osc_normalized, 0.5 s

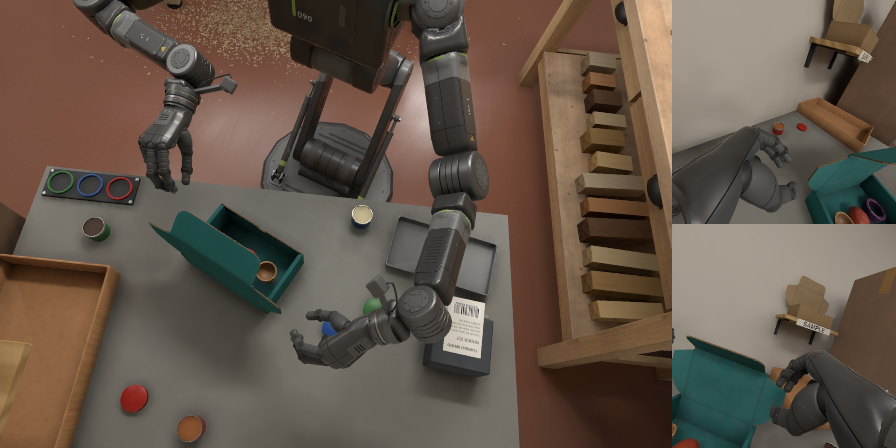R 531 -80 215, 58 37 -73, 81 -11 58, 26, tips 15 26 125, 23 67 125, 6 67 125, -10 40 66, -21 39 60. L 658 263 174, -8 -76 -64, -99 10 0, 26, tips 15 -26 125, 24 -67 125, 6 -68 125, -10 -40 66, -22 -39 60. Base. Camera 776 340 1009, -36 -13 -92, -44 90 4

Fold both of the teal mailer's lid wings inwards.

[0.405, -0.303, -0.206, 0.550, 0.656, 0.170, 0.46, 0.000, 0.000, 0.000, 0.000, 0.000, 0.000, 0.000, 0.000, 0.000, 0.000, 0.000, 0.000, 0.000, 0.000, 0.000, 0.003, -0.002, -0.002, 0.000, 0.000, 0.000, 0.46, 0.000, 0.000, 0.000, 0.000, 0.000, 0.000, 0.000, 0.000, 0.000, 0.000, 0.000, 0.000, 0.000, 0.000, 0.000, 0.000, 0.000, 0.000]
